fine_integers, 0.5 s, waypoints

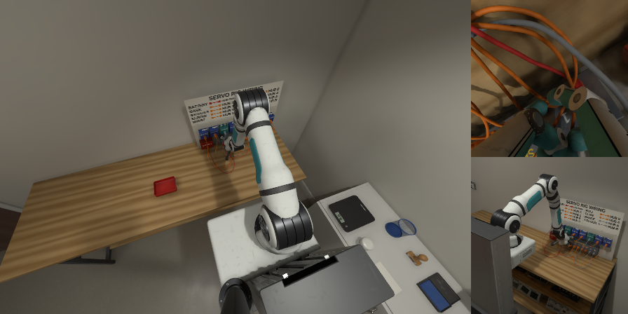R 708 -30 56, 66 0 -76, 76 0 66, 35, tips 0 28 100, 10 -4 147, 16 19 107, -16 18 107, -10 -2 147. Camera 11 163 950, 53 -19 -83, -33 -95 0
70782,-2969,5619,18051,18081,6773,3510,0,2829,9959,966,-366,14677,1574,1915,10675,-1578,1751,10678,-1041,-246,14709

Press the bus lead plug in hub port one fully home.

72433,-3026,5661,18044,18079,6752,3506,0,2822,9966,970,-59,14636,1584,1962,10676,-1535,1853,10674,-1010,-191,14725
